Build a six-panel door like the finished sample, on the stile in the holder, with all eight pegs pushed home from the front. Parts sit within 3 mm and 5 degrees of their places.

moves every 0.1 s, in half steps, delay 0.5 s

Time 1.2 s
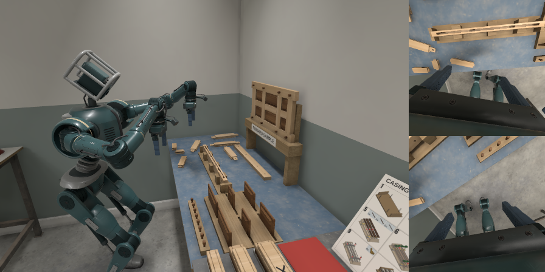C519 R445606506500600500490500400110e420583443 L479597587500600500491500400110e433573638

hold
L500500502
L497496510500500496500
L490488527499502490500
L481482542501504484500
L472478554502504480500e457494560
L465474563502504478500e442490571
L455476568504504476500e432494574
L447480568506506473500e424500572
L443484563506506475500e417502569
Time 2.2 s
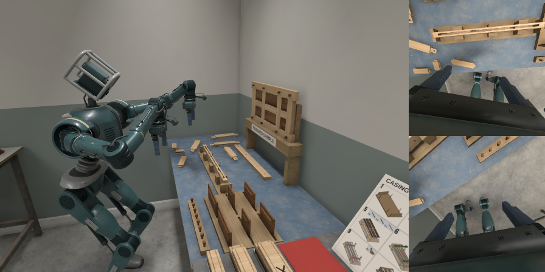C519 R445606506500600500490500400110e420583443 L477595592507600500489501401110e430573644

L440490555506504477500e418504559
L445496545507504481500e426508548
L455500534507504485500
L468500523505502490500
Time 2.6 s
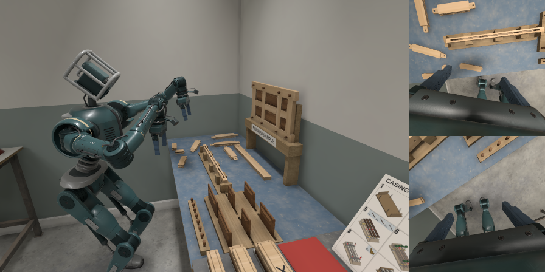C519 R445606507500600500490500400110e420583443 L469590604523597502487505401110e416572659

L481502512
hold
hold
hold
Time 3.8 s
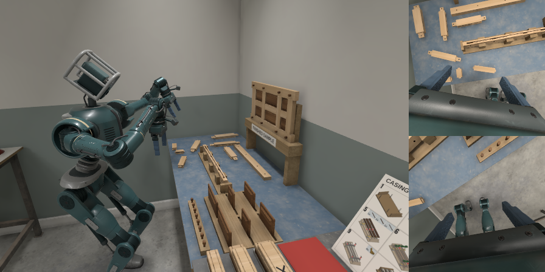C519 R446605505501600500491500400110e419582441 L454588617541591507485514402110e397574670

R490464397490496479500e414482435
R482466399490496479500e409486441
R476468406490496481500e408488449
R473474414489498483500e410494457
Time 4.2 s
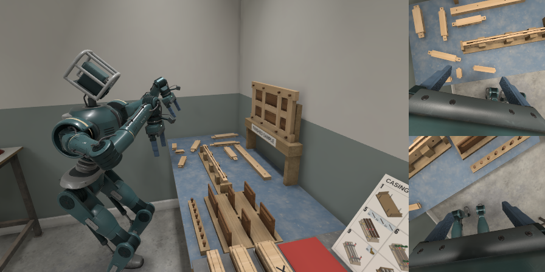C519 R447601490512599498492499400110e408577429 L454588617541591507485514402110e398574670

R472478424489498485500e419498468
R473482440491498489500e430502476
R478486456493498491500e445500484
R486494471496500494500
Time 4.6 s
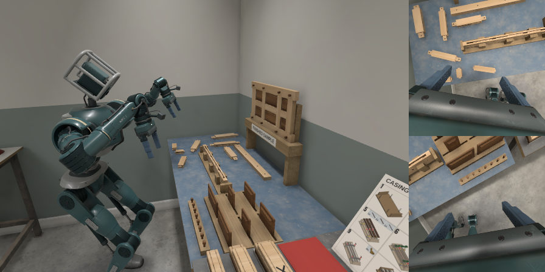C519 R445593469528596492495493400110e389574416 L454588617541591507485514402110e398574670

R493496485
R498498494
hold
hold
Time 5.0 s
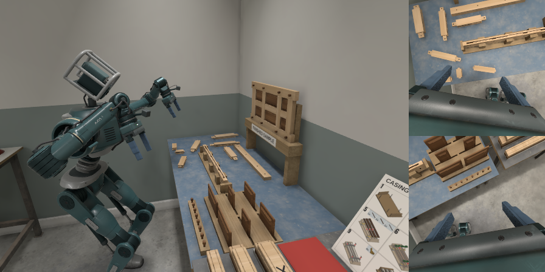C519 R439589453539591486496487401110e374574411 L454588617541591507485514402110e398574670

hold
B505502504
B515506510
B527512519
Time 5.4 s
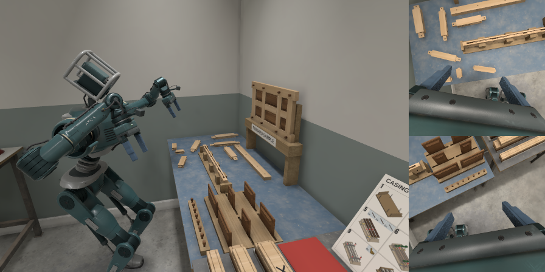C519 R437588451539591485496486401110e371574410 L454588617541591507485514402110e398574670

B538517526
B547522532
B553525537
B557527541
B560528543
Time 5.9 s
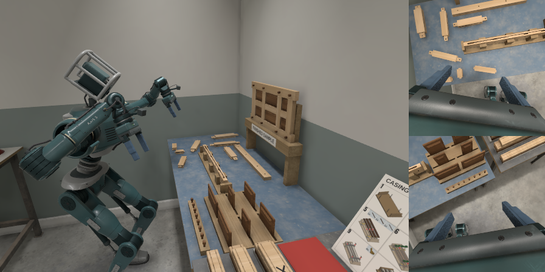C519 R443588454540591486497486401110e381574413 L456588620542591508487514402110e400574673

B560528542
B557526540
B552524537
B546521532
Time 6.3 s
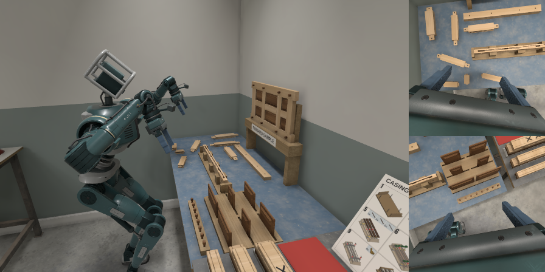C519 R472588471541591490507486401110e417574425 L469588638540591512496514401110e408574687

B537517526
L498498500 B526512519
B514506511
hold
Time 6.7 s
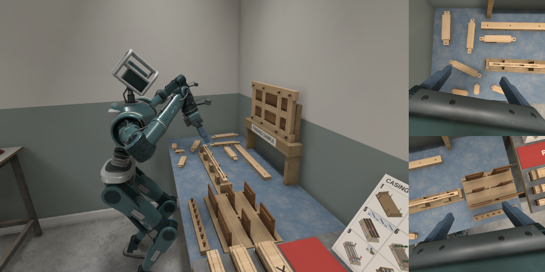C519 R506588497542591495519486403110e455574443 L483588662539591516508514401110e416574702

hold
hold
hold
hold
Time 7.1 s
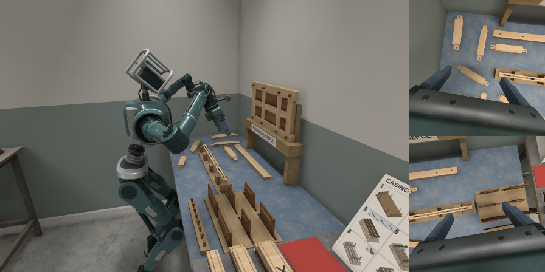C519 R524588514542591498526486405110e474574454 L489589677537591519515514402110e419574710

hold
L509520515500500498472
L521542532498498494500
L530564552497496492500
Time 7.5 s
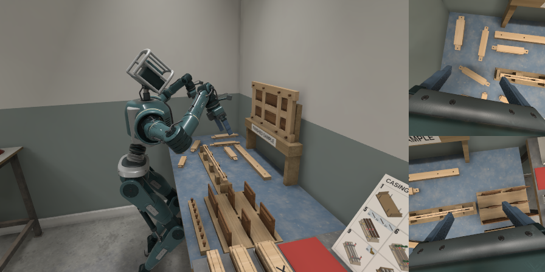C519 R524588513542591498526486405110e473574454 L489588676537591519516514402110e419574710

L537576561497496490500
L541584565497498490500
L541584565497498490500
L542584567497498488500
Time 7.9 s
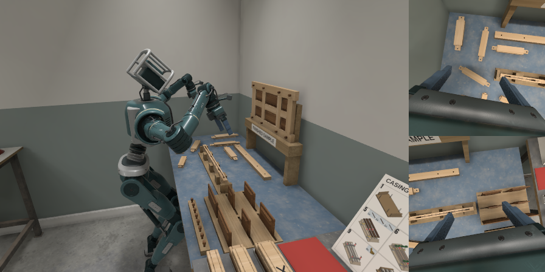C519 R524588513542591498526486405110e474574454 L491592680539590519516513402099e416576710

L542582567497496488500
L542582567497496488500
L541584565497498490500
L542584567497498490500
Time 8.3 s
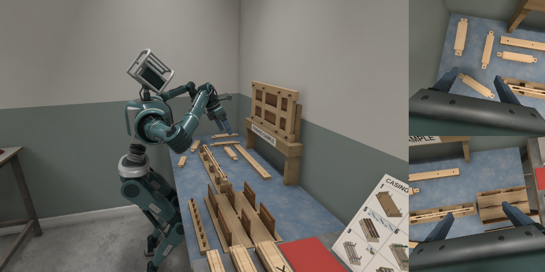C519 R524588513542591498526486405110e474574454 L498607691543588518519511402082e408580711

L542584567497496488500
L542584567497496488500
L542584567497498490500
L545582565497498490500e544520498
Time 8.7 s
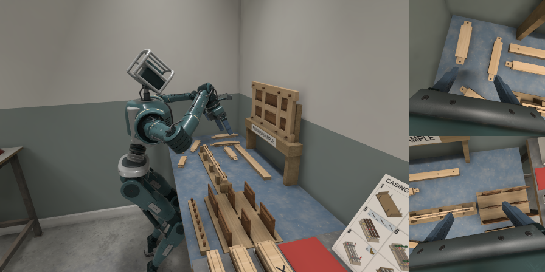C519 R524588513542591498526486405110e474574454 L506624705549585517521507403082e406583710

L545580561497498490500
L546564544499498492500
L542550527500498494500
L533528511
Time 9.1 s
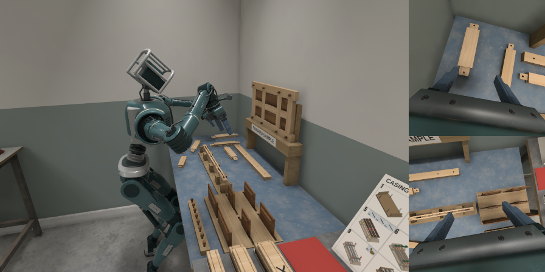C519 R524588513542591498526486405110e474574454 L515642719555582516523503403082e411586710

L519514507
L508504501
L504502500
hold
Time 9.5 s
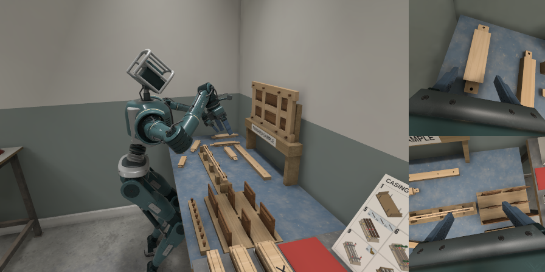C519 R524588514542591498526486405110e474574454 L524657730559579515524500403082e422591709

hold
hold
L504514500
L506528498502502500500
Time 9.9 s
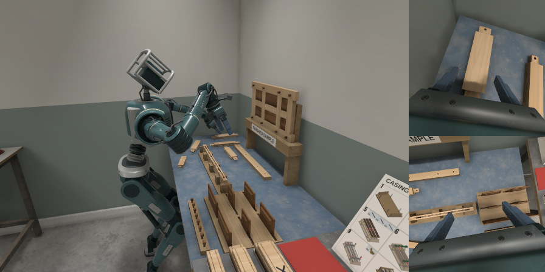C519 R524588513542591498526486405110e474574454 L527660731560579515525500403082e424593709

L506544498
L502548500502500500489
L500540500
L500524500
hold
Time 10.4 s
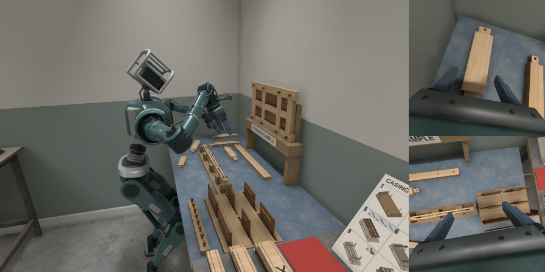C519 R524588513542591498526486405110e474574454 L528662731560579515525500403082e426594708

hold
hold
L500500500500500500460
L500500500500500500460
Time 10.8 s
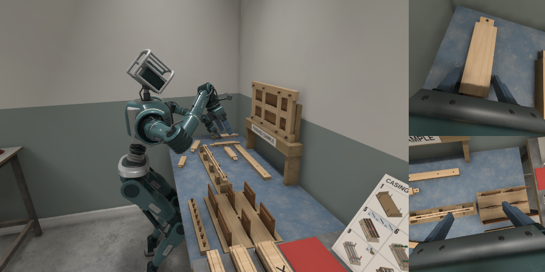C519 R524588514542591498526486405110e474574454 L528671730560579516524501403071e428597707

L500500500500500500460
L500500500500500500490
L498492500500500500490
L494478498500500500490
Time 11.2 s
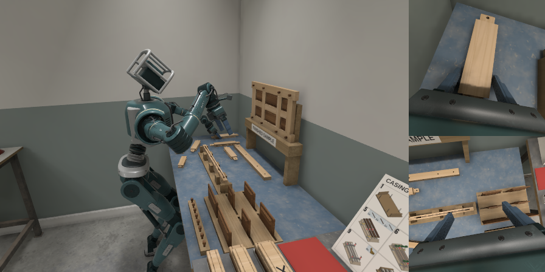C519 R524588513542591498526486405110e474574454 L528672730560578516524501403070e428597707

L490456499
L486440497
L486442497
L490460497
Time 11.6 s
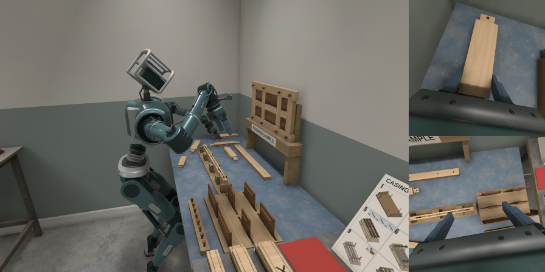C519 R524588513542591498526486405110e474574454 L528672730560578516524501403060e428597707

L496480498
hold
hold
hold
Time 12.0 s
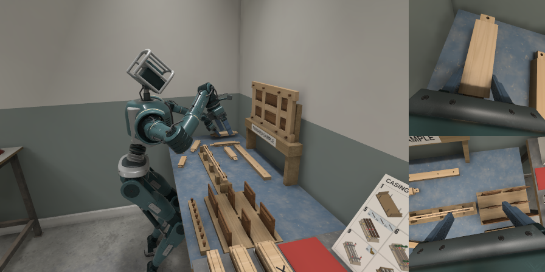C519 R524588513542591498526486405110e474574454 L526662730560579516524501403060e422593709

L496492496502504502500
L491482493506508504500
L483466483510512505500
L474458474513516507500
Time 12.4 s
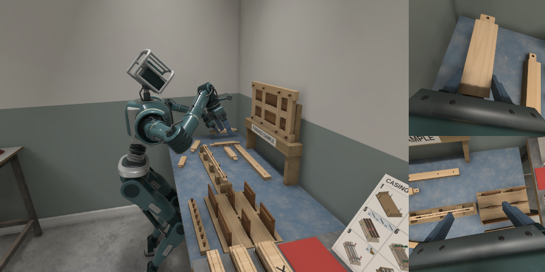C519 R524588514542591498526486405110e474574454 L525658730560579516524501403060e421592709

L465446465515520511500
L461436459517524513500
L458430455519528514500
L458432455519528514500
L458434455519528514500
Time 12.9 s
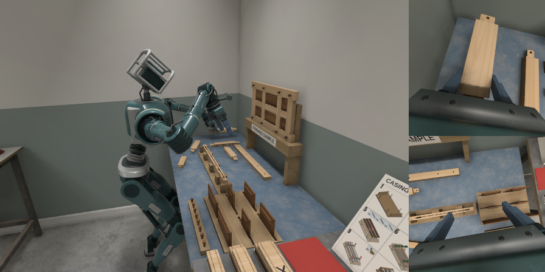C519 R524588514542591498526486405110e474574454 L522654727558580516518507402060e417589710

L458434457517528515500
L458434457517528515500
L458434457517528513500
L458434455515528513500
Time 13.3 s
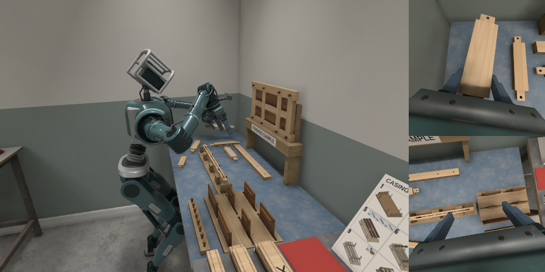C519 R524588513542591498526486405110e474574454 L514641719553583517499521402060e409585711

L458434455515530515500
L458432455515530515500
L458432457513528515500
L463440461511526513500
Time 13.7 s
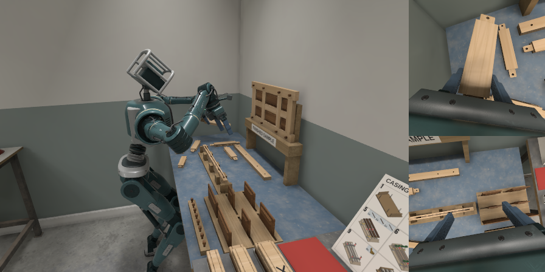C519 R524588514542591498526486405110e474574454 L505627710548586518477532408060e404582710

L469452466511522511500
L480468478509516509500
L489482487504512506500
L496492494
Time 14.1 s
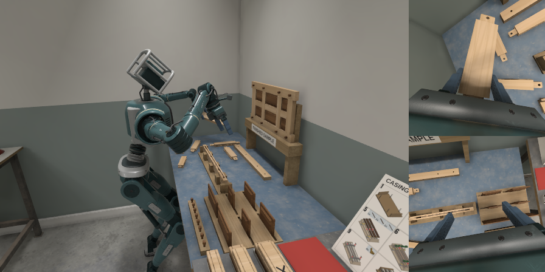C519 R524588513542591498526486405110e474574454 L496613701542589519455539419060e402581710

hold
hold
hold
B496499504
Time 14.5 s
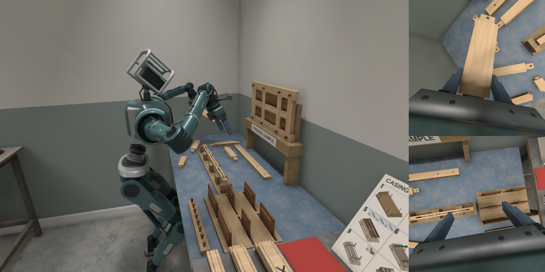C519 R524588513542591498526486405110e474574454 L491604695538590520441540430060e404580710

B485496514
B471491529
B458486543
B449482552
B445481556
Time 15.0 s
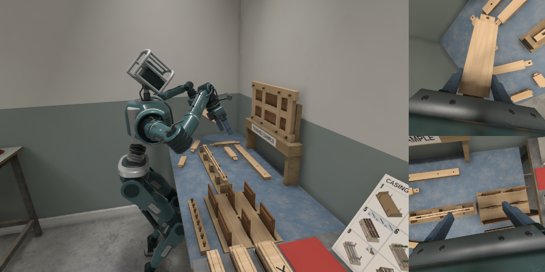C519 R524588514542591498526486405110e474574454 L490604694538591519440540431060e403580710

B447482554
B454485548
B465489536
B480493521
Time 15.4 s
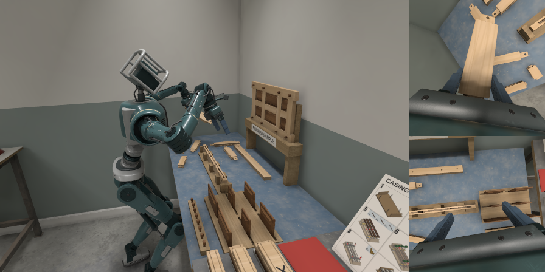C519 R517588517542591502535486407110e473574453 L467604695536591523447540425060e374580700

hold
hold
hold
L498500500500500500500
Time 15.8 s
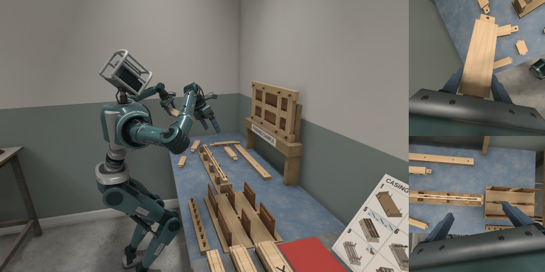C519 R505588522541591508548486414110e471574452 L429603689532590528459540418060e339580682

hold
L500498500
hold
hold
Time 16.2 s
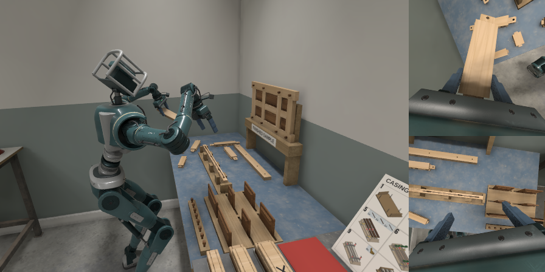C519 R505588523541591509550486415110e471574452 L424604688531591528460540417060e337580681

hold
hold
L506500496502508500500
L511500489506518500500
L520498480510528501500
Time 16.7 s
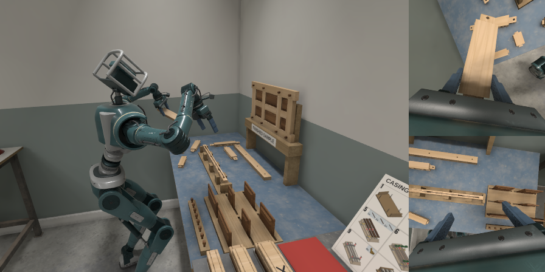C519 R504588522541591509550486415110e471574452 L424603688531591528460540417060e337580681

L530498471512534501500
L535500467512536501500
L535500467512536501500
L535500467514536501500
L535500465514534501500
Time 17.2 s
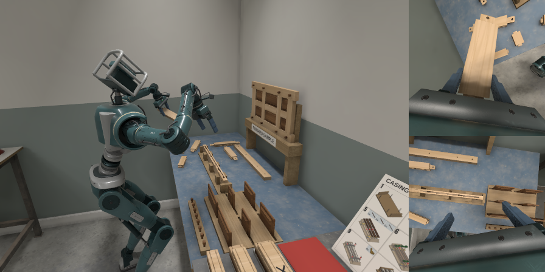C519 R504588522541591509550486415110e471574452 L426604687533590528453542422060e338580681

L537500465514534501500
L535498467516534501500
L535498467516536501500
L535498465516536501500
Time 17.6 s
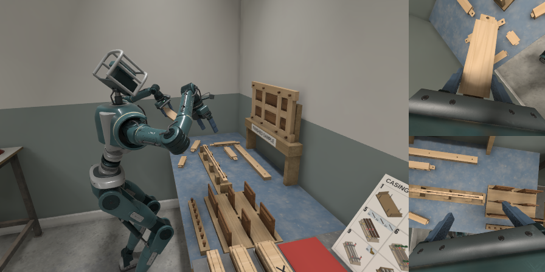C519 R504588522541591509550486415110e471574452 L433604680539588527434547441060e343580683

L535500467516534501500
L535500467516532499500
L535498467518532499500
L533498467518534501500
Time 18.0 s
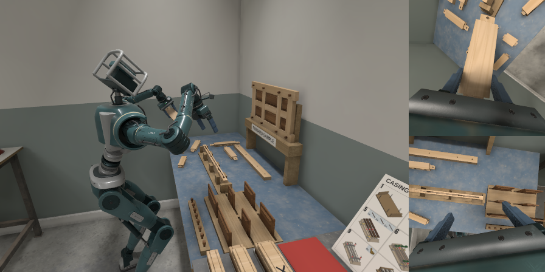C519 R504588522541591509550486415110e471574452 L440604673545585526422552465060e350581684

L534500469518534501500e532496499
L534500469520532498500e532496499
L533498467520532498500e534498499
L533498467520532500500e536500499
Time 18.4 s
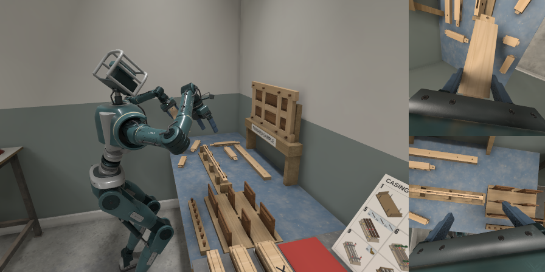C519 R504588522541591509550486415110e471574452 L448604666551583525416554492060e357581685

L534498469520532500500e536496497
L535498467522532498500
L535498467522532498500
L533498467522530498500
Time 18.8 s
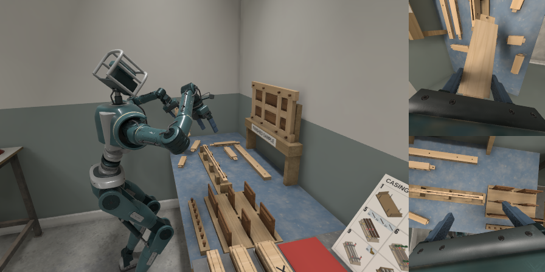C519 R504588522541591509550486415110e471574452 L455604659556579524418553520060e365581685

L533500467522530498500
L535498467522530498500
L535498467524530500500
L535498465524528498500
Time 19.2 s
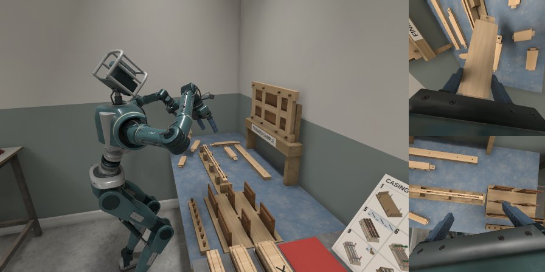C519 R504588522541591509550486415110e471574452 L463603652562576522425547547060e372581685

L535498465524528498500
L535498465524530498500
L535500467526528498500
L535500467526528498500
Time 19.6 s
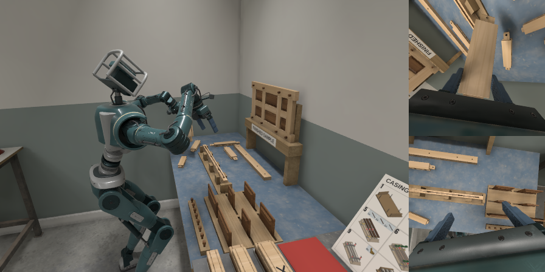C519 R504588522541591509550486415110e471574452 L470603645567572520438538569060e380580684

L535500467526528498500
L534502469526526498500
L530508477522522498500
L527512484518518497500
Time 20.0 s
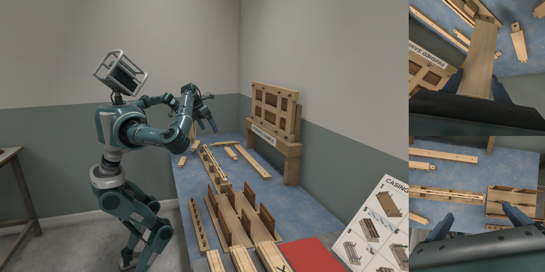C519 R504588522541591509550486415110e471574452 L478603638571568518455524586060e388580681

L520516494510510497500
L514516499504504500500
L508514501
L504508502
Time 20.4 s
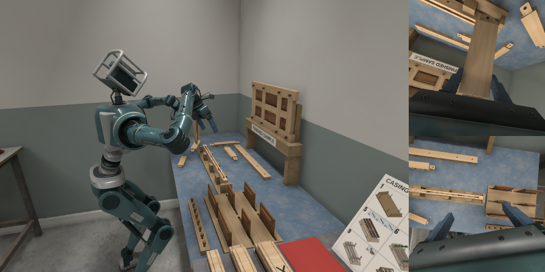C519 R504588522541591509550486415110e471574452 L485604632575563517473507596060e395579679

L502502502
hold
hold
hold
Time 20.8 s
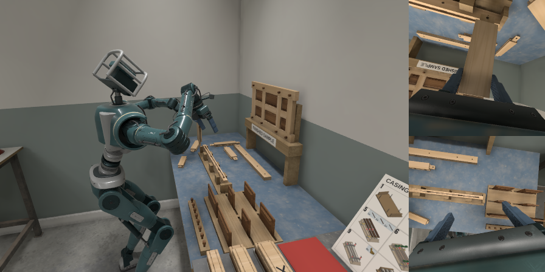C519 R504588522541591509550486415110e471574452 L489608630577562516479500598060e397581678

hold
L516500505502502500500
L535502511
L543506513
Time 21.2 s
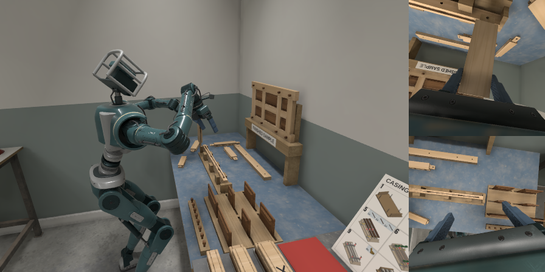C519 R504588522541591509550486415110e471574452 L489608631577562516479501598060e397581678

L539506511
L525504508
L508504503
L500512500
L498520500
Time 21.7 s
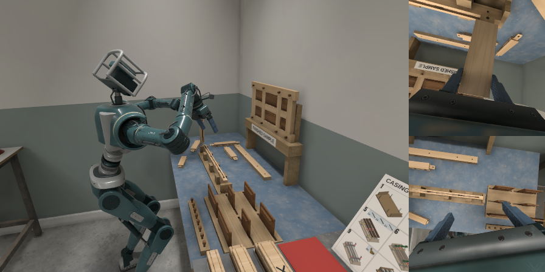C519 R504588522541591509550486415110e471574452 L495609632577562516480500598060e400582677

L498526500498500500500
L498524500
L500514500
hold
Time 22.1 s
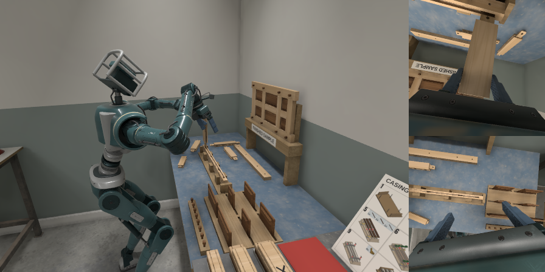C519 R504588522541591509550486415110e471574452 L498610633577562516480500598060e401583676

hold
hold
L500514500
L500526500
